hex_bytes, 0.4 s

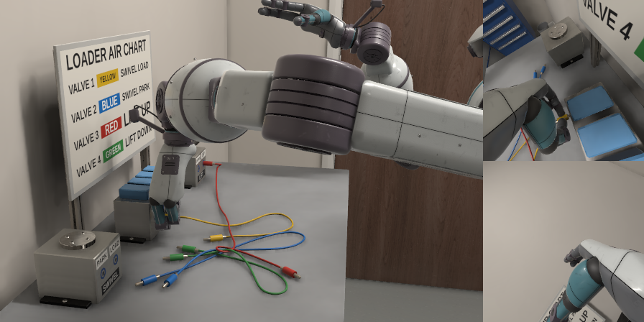R 101 38 1355, -83 -13 -54, -51 -23 83, 119, tips 21 -14 152, 30 130 154, 6 130 155. L -150 449 1038, 1 91 42, 7 -42 90, 0, tips 25 -45 133, 27 -70 136, 9 -56 79. Camera 488, 0 30 96, 100 0 0

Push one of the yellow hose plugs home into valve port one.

80080080080080080000080080080080080080080080080084E804807800800800FFF800800800800800800800800800
